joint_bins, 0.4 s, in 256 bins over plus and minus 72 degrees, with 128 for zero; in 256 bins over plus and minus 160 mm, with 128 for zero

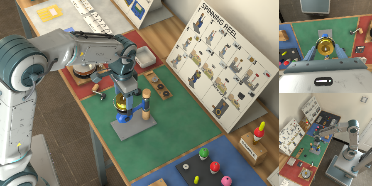R joints -13 13 10 114 -3 54 17, 451 159 176, 0 0 -100, -12 99 0, 65. Torso joints 487. Base. Camera 192 -583 1168, 25 58 -78, 92 -39 0

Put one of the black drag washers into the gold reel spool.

128 126 128 125 129 133 128 70 128 128 128 128
